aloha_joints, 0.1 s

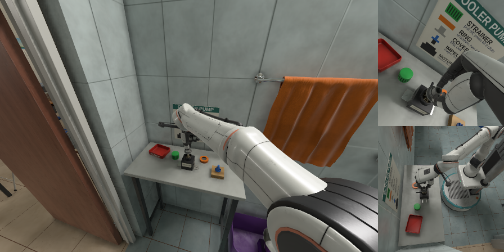R joints -33 4 96 -44 59 33, 602 279 145, 4 0 -100, 100 -4 4, 7, tips 22 46 176, 23 85 178, 9 64 89, -14 60 80, -31 59 73. Torso joints 311. Camera 31 174 586, 87 16 -46, 18 -98 0
[-0.583, 0.068, 1.672, -0.773, 1.023, 0.576, 0.05, 0.022, 0.046, 0.176, 0.023, 0.085, 0.178, 0.009, 0.064, 0.089, -0.014, 0.060, 0.080, -0.031, 0.059, 0.073, 0.311]

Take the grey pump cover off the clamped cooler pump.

[-0.574, 0.000, 1.747, -0.755, 1.003, 0.554, 0.00, 0.022, 0.057, 0.174, 0.024, 0.074, 0.175, 0.009, 0.064, 0.089, -0.014, 0.061, 0.079, -0.030, 0.059, 0.073, 0.311]
